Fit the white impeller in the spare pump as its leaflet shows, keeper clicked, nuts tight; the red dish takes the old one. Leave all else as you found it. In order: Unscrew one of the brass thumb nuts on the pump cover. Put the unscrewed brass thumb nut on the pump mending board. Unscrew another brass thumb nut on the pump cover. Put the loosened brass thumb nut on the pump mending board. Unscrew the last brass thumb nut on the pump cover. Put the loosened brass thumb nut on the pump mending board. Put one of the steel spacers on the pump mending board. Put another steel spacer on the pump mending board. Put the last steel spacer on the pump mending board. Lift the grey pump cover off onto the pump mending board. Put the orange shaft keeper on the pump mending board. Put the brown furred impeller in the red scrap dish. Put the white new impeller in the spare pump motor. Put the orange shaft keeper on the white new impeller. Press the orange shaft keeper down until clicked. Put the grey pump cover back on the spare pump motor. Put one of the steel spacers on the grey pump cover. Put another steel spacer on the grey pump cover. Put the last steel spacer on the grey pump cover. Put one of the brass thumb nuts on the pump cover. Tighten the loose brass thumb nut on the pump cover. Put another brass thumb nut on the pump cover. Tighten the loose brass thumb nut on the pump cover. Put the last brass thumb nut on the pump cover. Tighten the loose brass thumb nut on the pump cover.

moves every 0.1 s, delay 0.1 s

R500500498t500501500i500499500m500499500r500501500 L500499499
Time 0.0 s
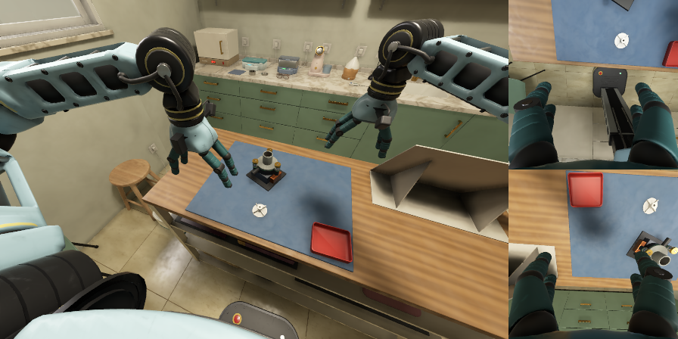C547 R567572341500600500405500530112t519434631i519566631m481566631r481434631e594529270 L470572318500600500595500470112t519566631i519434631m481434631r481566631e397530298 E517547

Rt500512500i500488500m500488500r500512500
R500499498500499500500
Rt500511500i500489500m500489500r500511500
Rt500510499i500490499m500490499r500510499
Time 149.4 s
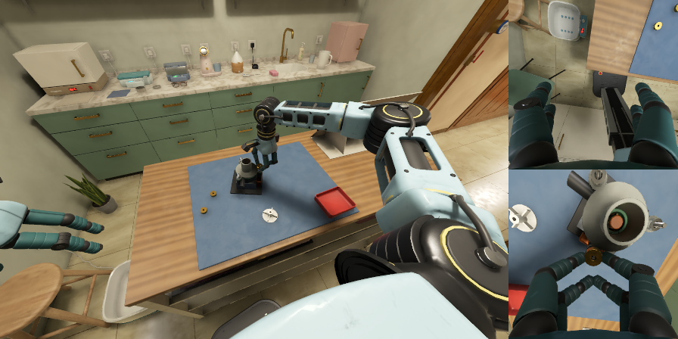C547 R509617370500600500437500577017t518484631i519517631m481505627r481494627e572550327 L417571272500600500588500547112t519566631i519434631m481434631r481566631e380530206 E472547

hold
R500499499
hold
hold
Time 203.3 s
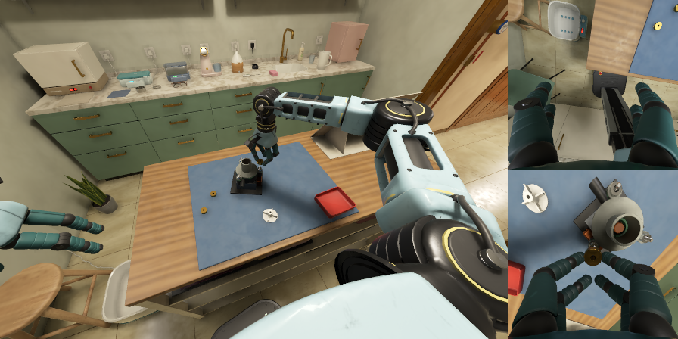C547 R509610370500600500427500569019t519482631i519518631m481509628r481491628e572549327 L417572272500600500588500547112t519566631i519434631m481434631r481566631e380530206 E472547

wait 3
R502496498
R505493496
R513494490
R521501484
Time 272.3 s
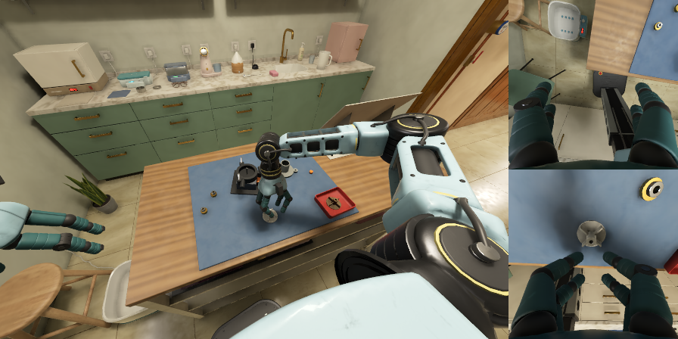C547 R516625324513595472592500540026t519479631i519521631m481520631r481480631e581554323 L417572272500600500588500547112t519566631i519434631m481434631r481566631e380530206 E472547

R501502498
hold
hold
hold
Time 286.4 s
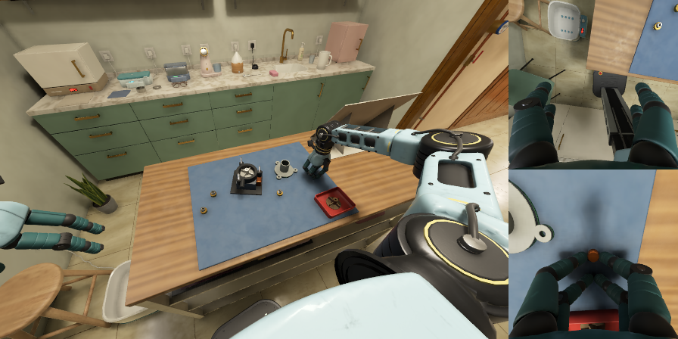C547 R565640377500600500595500531015t519485631i519516631m481508631r481493632e596557312 L416572272500600500588500547112t519566631i519434631m481434631r481566631e379530206 E472547

Rt500503499i500494498m500496498r500506497
Rt500505498i500491497m500493496r500509495
Rr500509496
R500498499
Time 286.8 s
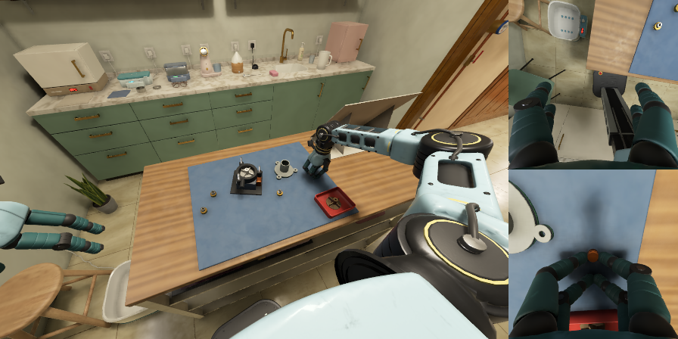C547 R566640377500600500595500531012t519486630i519514630m481507630r481495631e596557312 L416572272500600500588500547112t519566631i519434631m481434631r481566631e379530206 E472547

R500494499501501500500t500503499i500496499m500496498r500505498
R498487499t500502500i500497499m500497499
R493477497
R484468495500501500500i500496499
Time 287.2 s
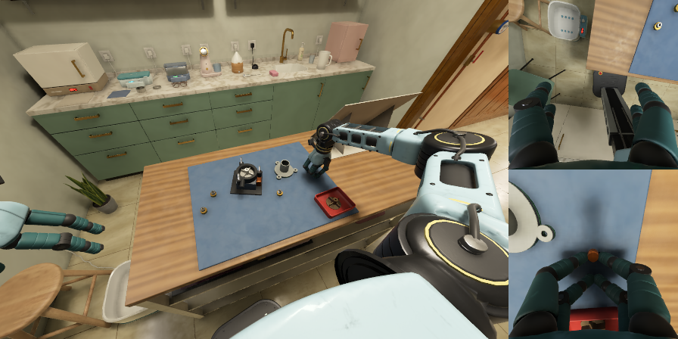C547 R565637377500600501595500530013t519485631i519514631m481508631r481495631e597557311 L416572272500600500588500547112t519566631i519434631m481434631r481566631e379530206 E472547

R470461493t500503499e498490503
R455458490e493489509
R441459488
R432463486t500504499i500494498m500494498r500506498
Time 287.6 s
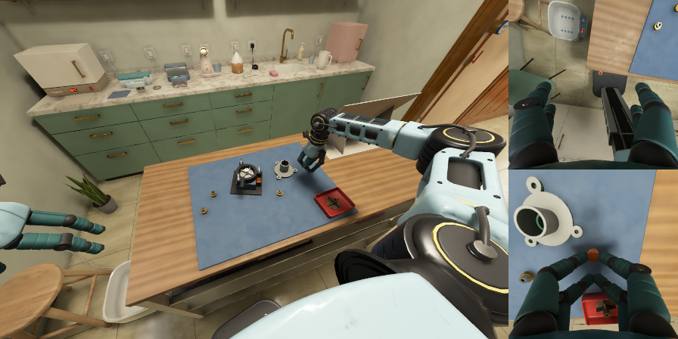C547 R552624374500600501596499529013t519486631i519514631m481508631r481495631e595554313 L416572272500600500588500547112t519566631i519434631m481434631r481566631e379530206 E472547

R427468484i500493498
R425472484i500492497m500493497r500507497
R424475483t500505498m500492497r500508496e461489525
R424478483i500493498m500493498r500507497
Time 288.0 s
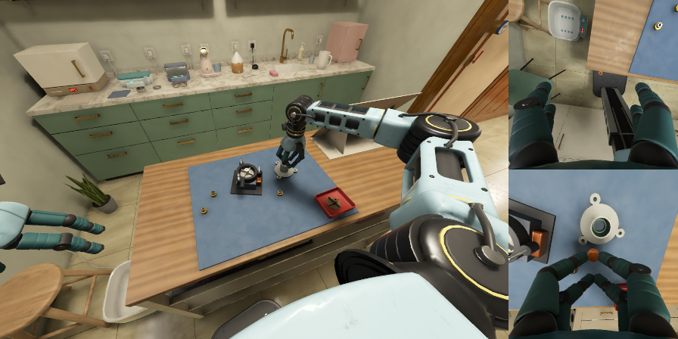C547 R528614370501600500596499529012t519486631i519514631m481507631r481495631e586551320 L417572272500600500588500547112t519566631i519434631m481434631r481566631e379530206 E472547

R425481484500501501500t500503499i500496499m500496498r500505498
R429485485
R438490487i500495498
R449495489
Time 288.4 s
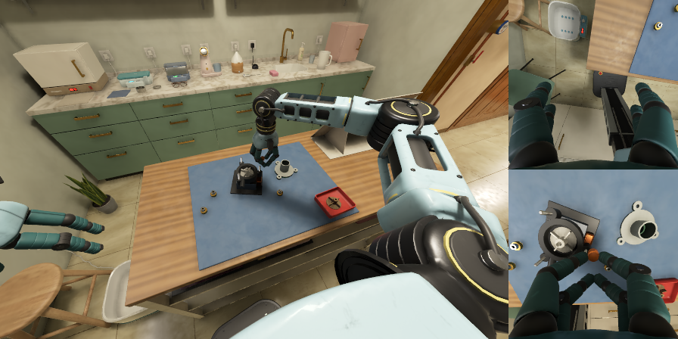C547 R504609365501600500596499528012t519486631i519514631m481508631r481495631e570548327 L417572272500600500588500547112t519566631i519434631m481434631r481566631e380530206 E472547

R464500492
R477503494
R489504496
R496503498
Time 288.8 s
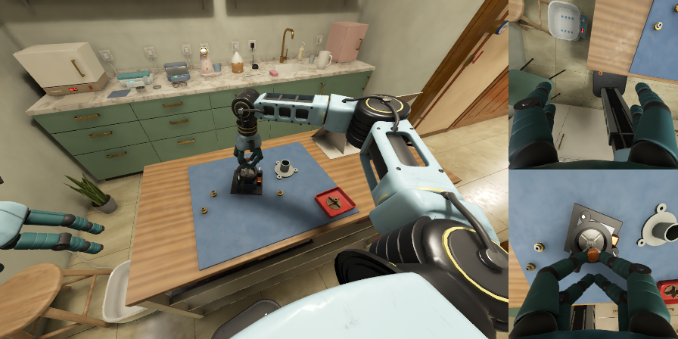C547 R494609363500600500596499528012t519486631i519514631m481508631r481495631e563548329 L417572272500600500588500547112t519566631i519434631m481434631r481566631e380530206 E472547

hold
R501502499
R501501499
hold
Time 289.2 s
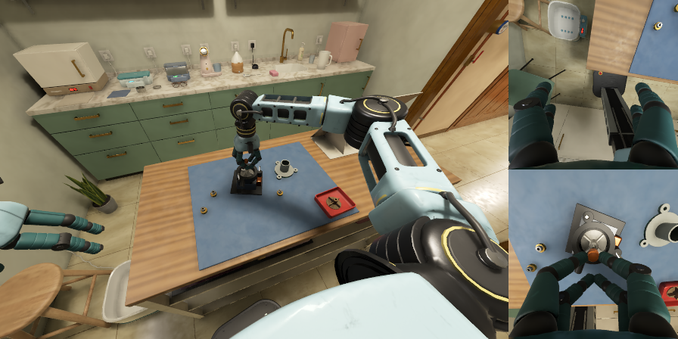C547 R493610363500600500596500528012t519486631i519514631m481508631r481495631e562548330 L417572272500600500588500547112t519566631i519434631m481434631r481566631e380530206 E472547

hold
hold
hold
hold
R502500499
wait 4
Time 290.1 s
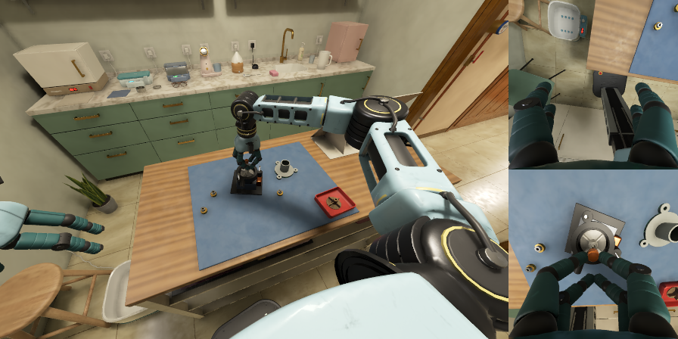C547 R494610363500600500596500528012t519486631i519514631m481508631r481495631e563548329 L417572272500600500588500547112t519566631i519434631m481434631r481566631e380530206 E472547

R500504499
R501508498
R501514498
R501516498
R501513499500500500500
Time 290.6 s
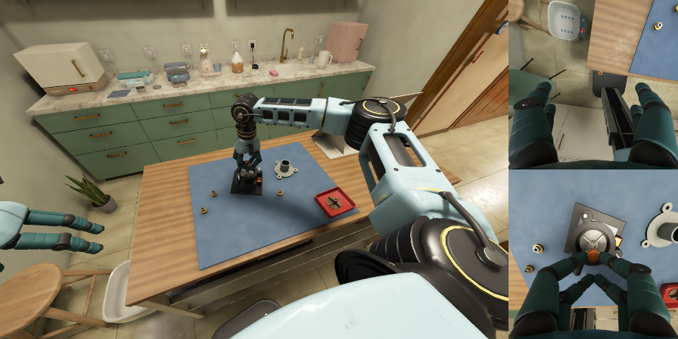C547 R494613363500600500596500528012t519486631i519514631m481508631r481495631e563550330 L417572272500600500588500547112t519566631i519434631m481434631r481566631e380530206 E472547

R501509499
R501507499
R500507499
R500506499
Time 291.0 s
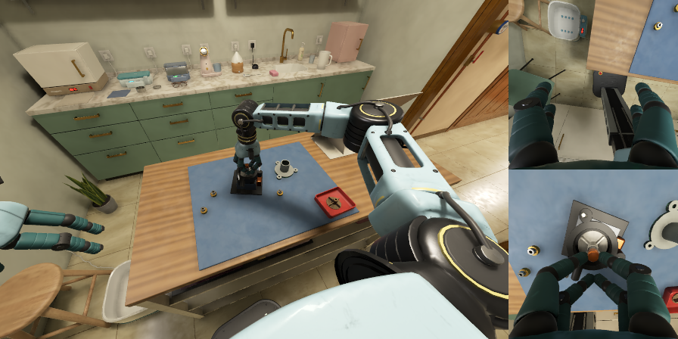C547 R494617363500600500596500528012t519486631i519514631m481508631r481495631e562551330 L417572272500600500588500547112t519566631i519434631m481434631r481566631e380530206 E472547

R500505499
hold
hold
R501500499
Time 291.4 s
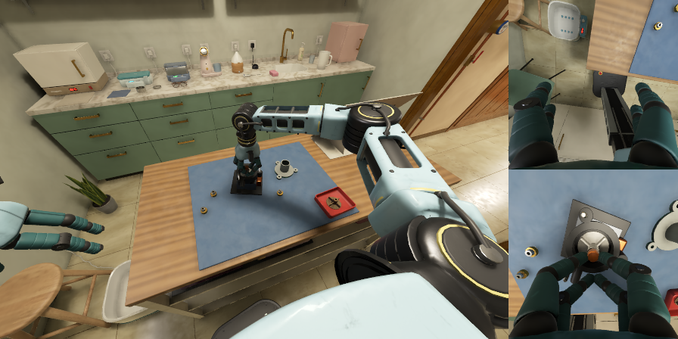C547 R494619363500600500596500528012t519486631i519514631m481508631r481495631e562552330 L417572272500600500588500547112t519566631i519434631m481434631r481566631e380530206 E472547

hold
hold
Rt500501499i500497499m500498499r500503499
R501500499500499500500t500501500i500501500m500499500r500499500
Rt500498500i500502500m500502500r500498500
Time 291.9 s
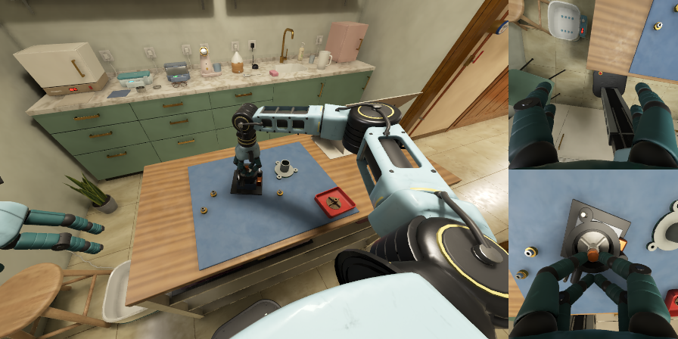C547 R494619363500600500596500528013t519486631i519514631m481508631r481495631e562552330 L417572272500600500588500547112t519566631i519434631m481434631r481566631e380530206 E472547

R501499499t500496500i500504500m500504500r500496500
R501495499t500493500i500506500m500510500r500488500
R501490499500501500500i500504500r500488500
R500489499t500499500i500501500m500507500
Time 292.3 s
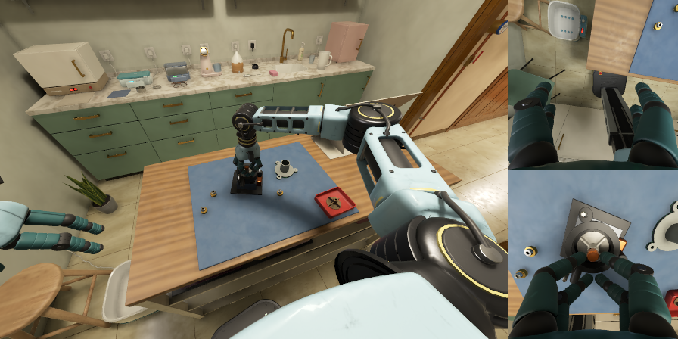C547 R494618363500600500596500529022t519481631i519519631m481513631r481488631e562551330 L417572272500600500588500547112t519566631i519434631m481434631r481566631e380530206 E472547

R500490499m500504500
hold
hold
hold
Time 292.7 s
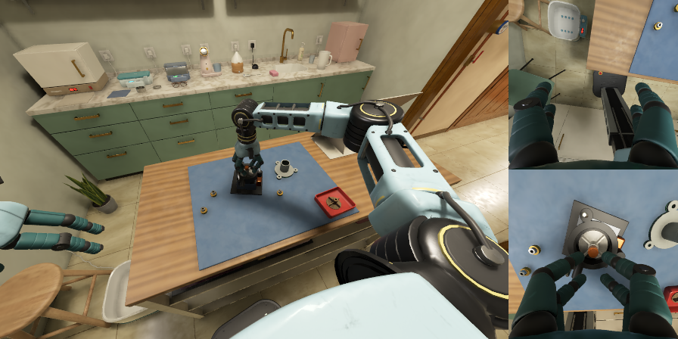C547 R494615363500600500596500528022t519481631i519519631m481519631r481481631e562551330 L417572272500600500588500547112t519566631i519434631m481434631r481566631e380530206 E472547

hold
R501499500t500504500i500495500m500495500r500505500
R501499500500499500500
Rt500504500i500495500r500505500
Rt500504500i500495500m500495500r500505500
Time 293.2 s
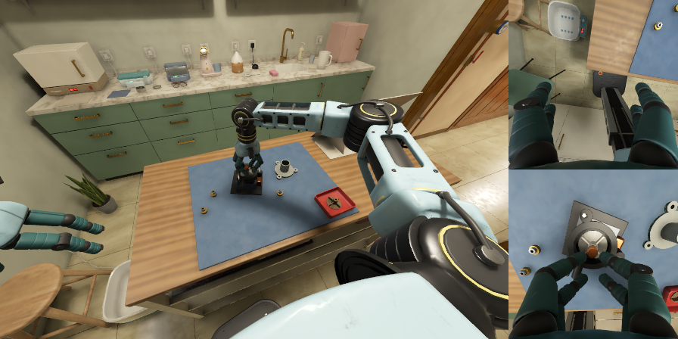C547 R494615363500600500596500529014t519484631i519515631m481515631r481485631e562551330 L417572272500600500588500547112t519566631i519434631m481434631r481566631e380530206 E472547

Rt500504500i500495500m500495500r500505500
Rt500504500i500495500m500495500r500505500
Rt500504500i500495500m500495500r500505500
Rt500504500i500495500m500495500r500505500
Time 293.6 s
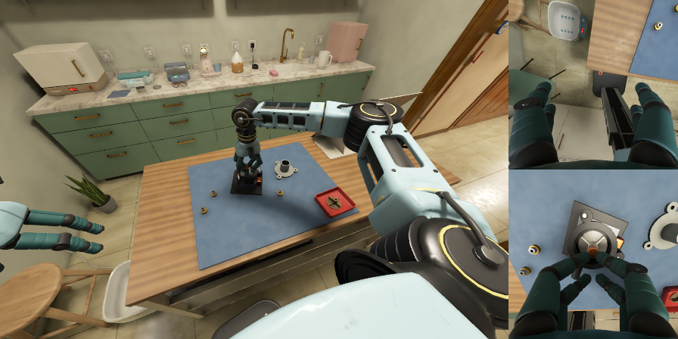C547 R494615363500600500596500529004t519489631i519509631m481510631r481490631e562551330 L417572272500600500588500547112t519566631i519434631m481434631r481566631e380530206 E472547

Rt500504500i500495500m500495500r500505500
Rt500504500i500496500m500496500r500504500
R501501499t500505500
R500503499501501500500t500503498i500494497m500494497r500507497
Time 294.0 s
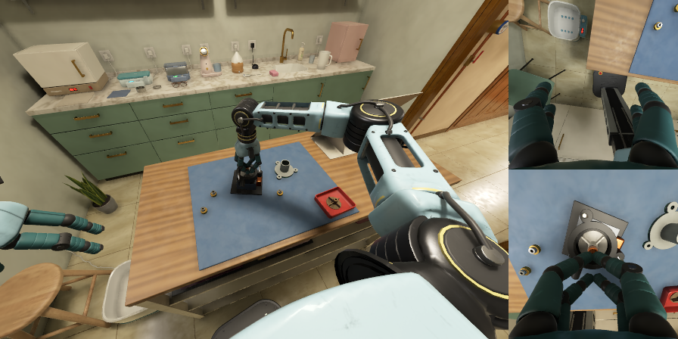C547 R494615363500600500596500529000t519493631i519506632m481507632r481493632e562551330 L417572272500600500588500547112t519566631i519434631m481434631r481566631e380530206 E472547

R500504499t500504498i500493497m500493497r500508497
R500504499i500492497m500493497
R501504499t500505498i500491496m500491496r500510496
R501506499t500506498i500490496m500490496r500511495
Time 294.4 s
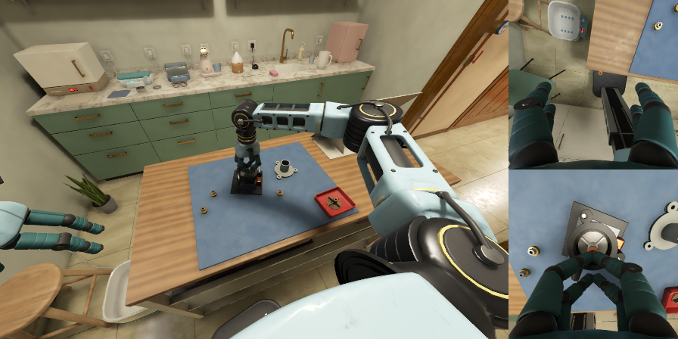C547 R494616363500600501596499528000t519493631i519506631m481506631r481494632e562551330 L417572272500600500588500547112t519566631i519434631m481434631r481566631e380530206 E472547

R501507499
R501508499499500500500
R501510500
R501510500
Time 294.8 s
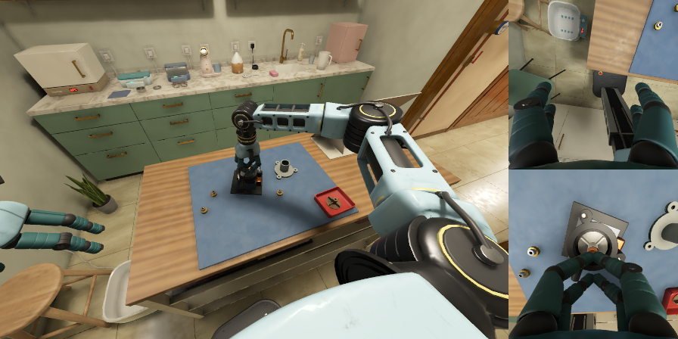C547 R494617364500600502596500528000t519494630i519506631m481506632r481495632e562551330 L416572272500600500588500547112t519566631i519434631m481434631r481566631e379530207 E472547

hold
hold
hold
R501505500
R501501500
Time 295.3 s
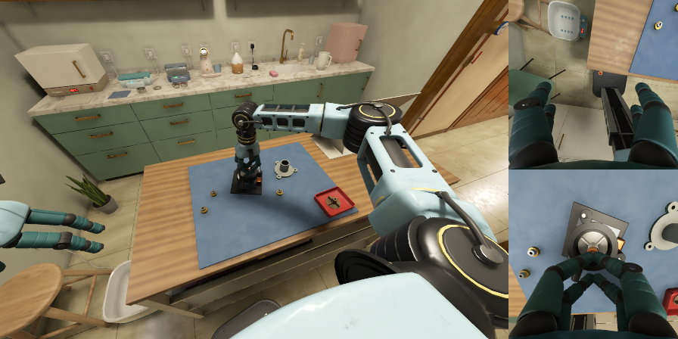C547 R493617364500600502596500528000t519494630i519506631m481506632r481495632e562551331 L416572273500600500588500547112t519566631i519434631m481434631r481566631e379530208 E472547

R501498500
R501496499
R501495499
Ri500489495m500489495
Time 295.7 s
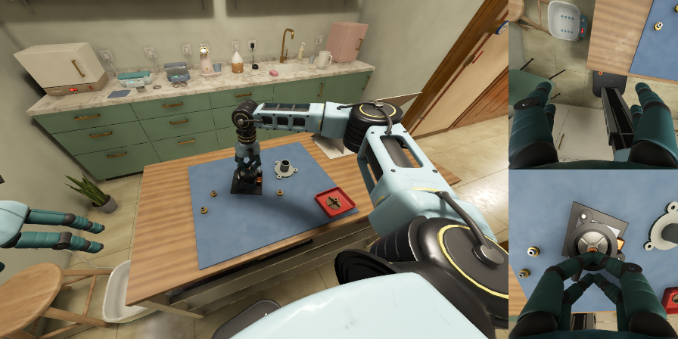C547 R494616363500600501596500528000t519494631i519505631m481506632r481495632e562551330 L417572272500600500588500547112t519566631i519434631m481434631r481566631e380530206 E472547

Rt500507497i500488494m500488494r500512494
Ri500487494m500487494r500513494
Rt500508496i500486493m500485493r500514493
Rt500509496i500485492m500484492r500516492
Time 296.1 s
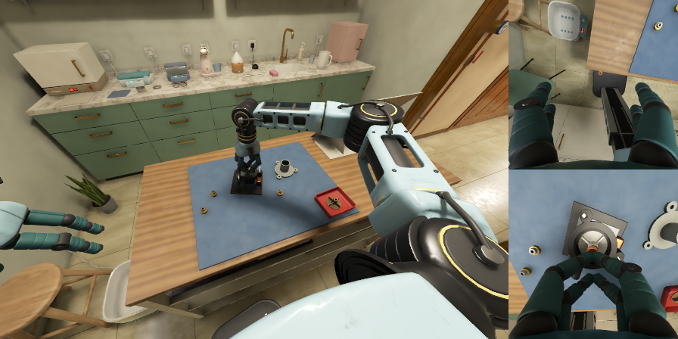C547 R494615363500600501596500528000t519494631i519505631m481506631r481495632e562551330 L417572272500600500588500547112t519566631i519434631m481434631r481566631e380530206 E472547

Rt500507496i500488493m500487493r500513493
R501500499500499500500t500499499i500498497m500498497r500502497
Rt500489500i500511499m500510499r500489499
Rt500486501i500516500m500515500r500485500
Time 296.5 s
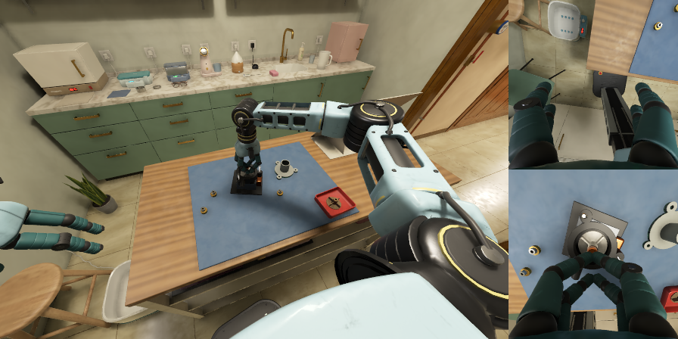C547 R494615363500600500596500529000t519491630i519506630m481507630r481493631e562551330 L417572272500600500588500547112t519566631i519434631m481434631r481566631e380530206 E472547

Ri500514501m500513501
hold
Rr500497500
Rt500501500i500501500m500501500
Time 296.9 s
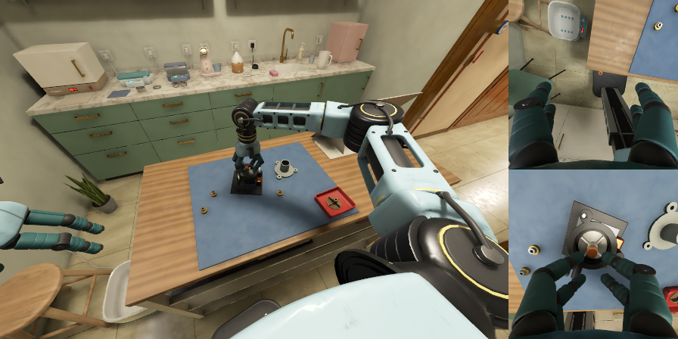C547 R494615363500600500596500529024t519480631i519520631m481520631r481480631e562551330 L417572272500600500588500547112t519566631i519434631m481434631r481566631e380530206 E472547

R500501499t500501500
R500504499
R500507499500501500500
R500509499
R500508499
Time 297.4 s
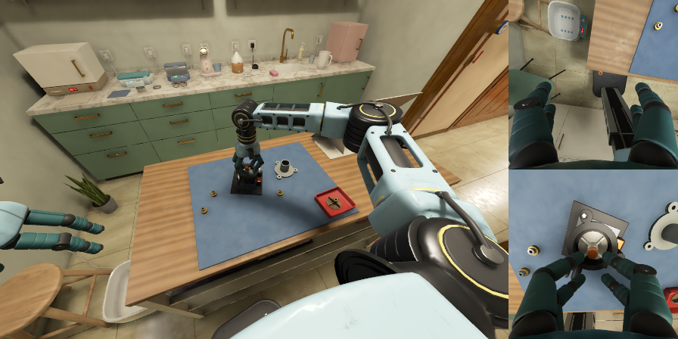C547 R494617363500600500596499529023t519481631i519520631m481520631r481480631e562551330 L417572272500600500588500547112t519566631i519434631m481434631r481566631e380530206 E472547

R500507499
hold
hold
R501501499
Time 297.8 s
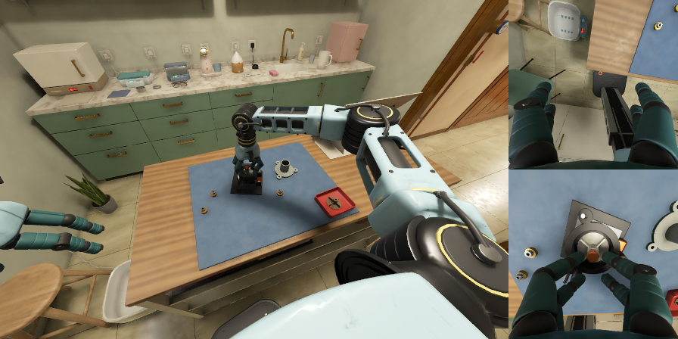C547 R494619363500600500596500528023t519481631i519520631m481520631r481480631e562552330 L417572272500600500588500547112t519566631i519434631m481434631r481566631e380530206 E472547

hold
hold
hold
Rt500505500i500495500m500495500r500505500
R500499498500499500500
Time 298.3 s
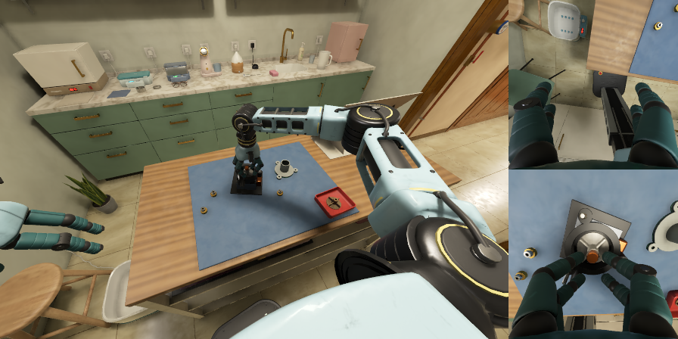C547 R494620363500600500596500528023t519481631i519520631m481520631r481480631e562552330 L417572272500600500588500547112t519566631i519434631m481434631r481566631e380530206 E472547

Rt500506500m500495500r500505500
Rt500506500i500495500m500495500r500505500
Rt500501500i500495500m500495500r500505500
Ri500501500m500495500r500505500
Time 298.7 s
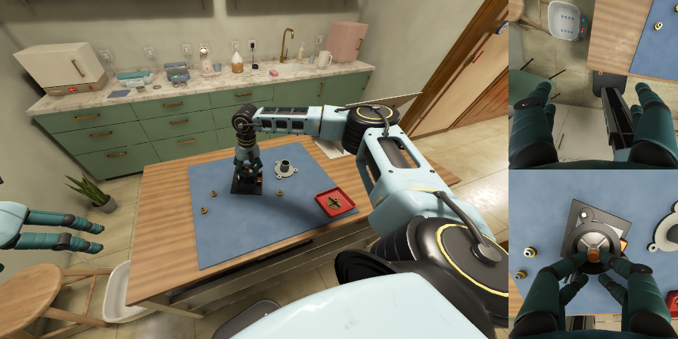C547 R494620363500600500596500529013t519486632i519515631m481514631r481486631e562552330 L417572272500600500588500547112t519566631i519434631m481434631r481566631e380530206 E472547

Ri500501500m500495500r500505500
Rm500495500r500505500
Rm500495500r500505500
Rt500502499i500498499m500499499r500501499
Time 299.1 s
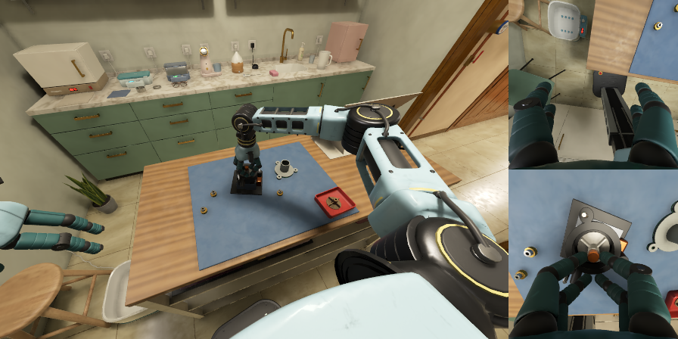C547 R494619363500600500596500529015t519485632i519516631m481508631r481492631e562552330 L417572272500600500588500547112t519566631i519434631m481434631r481566631e380530206 E472547

Rt500505498i500493498m500495498r500505498
Rt500508497i500488496m500491495r500509495
Ri500489496
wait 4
R501498500501501501500e499497500
R501497500e500496500
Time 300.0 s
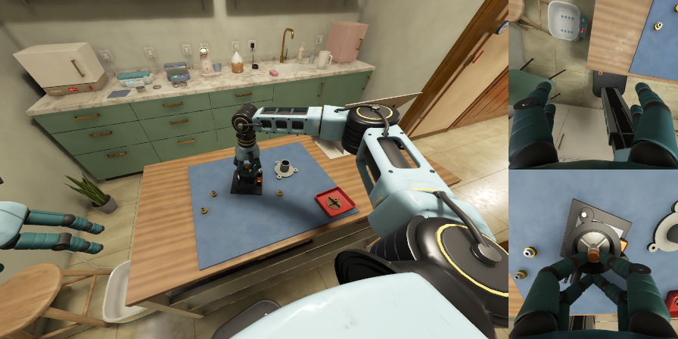C547 R494620363500600500596500529011t519487631i519514631m481506630r481494630e562552330 L417572272500600500588500547112t519566631i519434631m481434631r481566631e380530206 E472547

hold
R501497499500500500500
hold
hold
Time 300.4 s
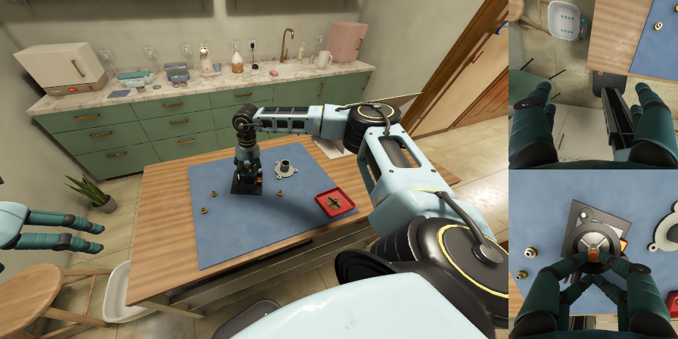C547 R494619363500600500596500529011t519487631i519514631m481506630r481494630e562552330 L417572272500600500588500547112t519566631i519434631m481434631r481566631e380530206 E472547

hold
Rt500504499i500495499m500496499r500504499
Rt500501500i500501500m500499500r500499500
R501498499500499500500t500498500i500502500m500502500r500498500
R501497499t500496500i500504500m500504500r500496500
R501494499500500500500t500490499i500510499m500514500r500487500
